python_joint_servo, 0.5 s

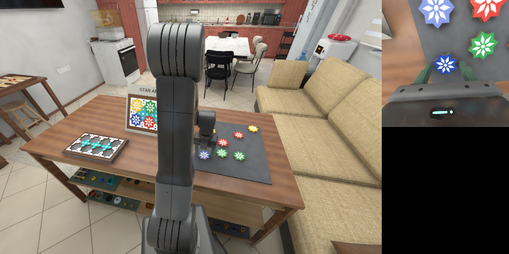R joints 21 30 108 0 42 7, 389 -194 35, 0 0 -100, -47 -88 0, 71. Torso joints 342. Base. Camera -86 -19 633, 75 -16 -64, -21 -98 0
arm.servo_j([0.363, 0.523, 1.886, 0.003, 0.731, 0.126])
arm.gripper.move(0.071)
torso.move(0.342)
base.move(0.000, 0.000, 0.000)

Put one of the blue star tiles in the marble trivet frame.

arm.servo_j([0.363, 0.542, 1.891, 0.004, 0.708, 0.125])
